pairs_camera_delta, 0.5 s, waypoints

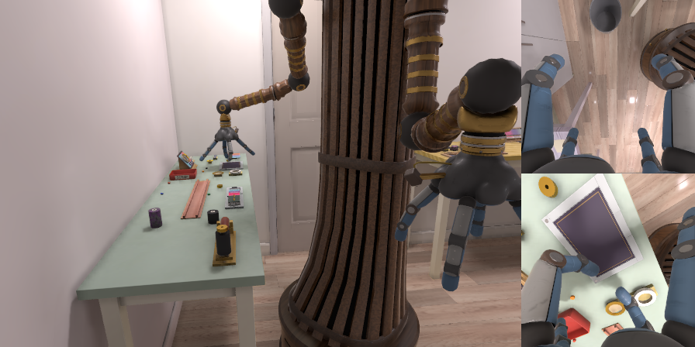R -180 -80 1731, 5 96 26, 31 24 -92, 49, tips 0 -34 163, 145 0 158, 0 34 163, -146 0 158. L 364 138 554, 4 96 27, -74 -16 65, 195, tips 0 110 179, 110 0 179, 0 -110 179, -110 0 179. Base. Camera 445, -4 -96 -27

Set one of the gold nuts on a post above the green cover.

R: position x=-21 y=-29 z=+164 rotation rx=-0.7 ry=-30.2 rz=-8.3 grip=+1 index index_x=+1 index_y=+0 index_z=-1 middle middle_x=+0 middle_y=+0 middle_z=+0 ring ring_x=+0 ring_y=+0 ring_z=+0 | L: position x=+0 y=+0 z=+0 rotation rx=+0.0 ry=+0.0 rz=+0.0 | base forward=+0 left=+0 turn_left=+0.0
